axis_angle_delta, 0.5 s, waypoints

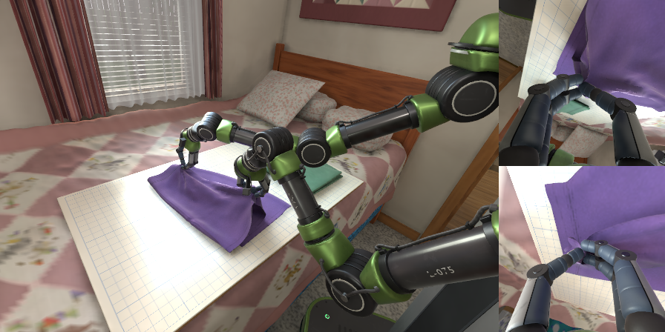R 857 -181 91, 27 1 -96, -91 33 -25, 0, tips 0 -6 141, 12 7 144, -12 7 144. L 528 -68 151, -10 -39 -91, 99 8 -14, 0, tips 0 5 141, 12 -7 144, -12 -6 143. Base. Camera 386 516 614, 24 -82 -53, -94 -33 9

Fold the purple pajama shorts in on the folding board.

right position: -0.8 -1.7 -1.7; rotation: -0.70 0.67 -0.23 2.2; thumb: 0.0 2.3 -1.4; index: 0.0 -1.9 -1.0; middle: 0.0 -1.9 -1.0
left position: -1.1 -2.1 -1.9; rotation: -0.69 0.51 -0.51 2.4; thumb: 0.0 -2.2 -1.4; index: 0.0 2.0 -1.0; middle: 0.0 1.8 -1.0
base: 0.0 0.0 0.0
